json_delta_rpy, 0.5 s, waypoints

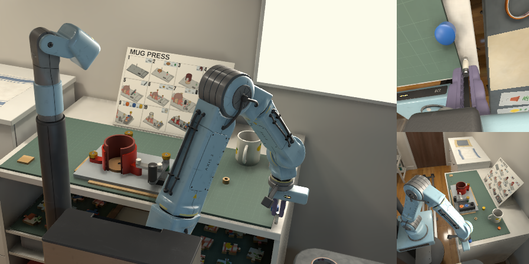R 402 -221 903, 0 0 -100, -2 -100 -1, 9. Base. Camera -818 -286 1762, 86 22 -46, 27 -96 5

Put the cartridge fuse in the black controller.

{"arm": {"position": {"x": 23.0, "y": 45.3, "z": 39.3}, "grip": 0.00}, "base": {"forward": 0.0, "left": 0.2, "turn_left": 0.0}}
